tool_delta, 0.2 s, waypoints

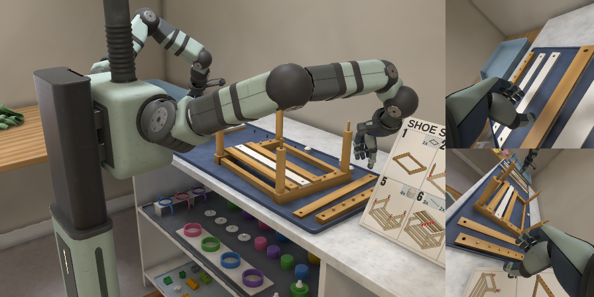R 341 457 1032, -1 100 1, -19 -1 98, 41, tips 12 12 105, 18 66 106, 3 66 105, -11 67 102. L -106 535 1716, 4 100 3, 38 1 -92, 37, tips 12 -14 104, 18 -64 105, 3 -64 105, -11 -65 102. Base. Camera 634, -1 38 93, 100 2 0

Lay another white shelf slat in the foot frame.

R500500500500500500499t500500500i500500500m500500500 L487451515501500487500t500500500i500500500m500500500r500500500 B500500500
